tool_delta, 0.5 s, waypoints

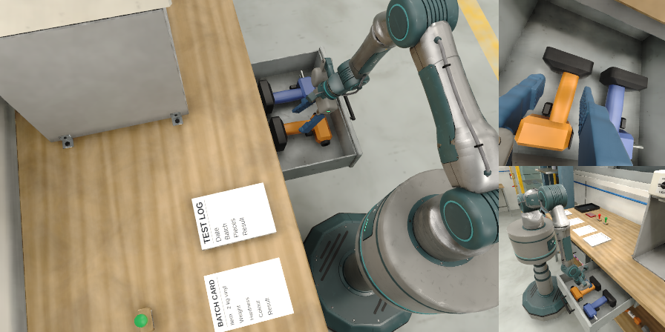R 191 1229 648, -54 84 -6, -22 -7 97, 60. Camera 1332, 2 94 34, 100 -2 0

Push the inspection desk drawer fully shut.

R438516382504516502500
